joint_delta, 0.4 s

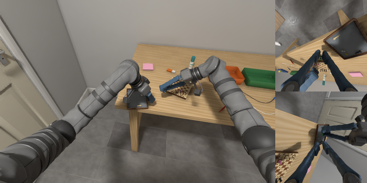R joints 55 12 -36 55 -125 101 139, 649 1 109, -8 79 -61, -51 50 70, 10. L joints 39 18 -36 96 80 -108 37, 600 56 66, 28 -38 -88, 65 75 -12, 7. Camera 99 17 629, 68 15 -71, 21 -98 0

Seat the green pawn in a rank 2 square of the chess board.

R485498500513498489508500 L434498512556357654370501
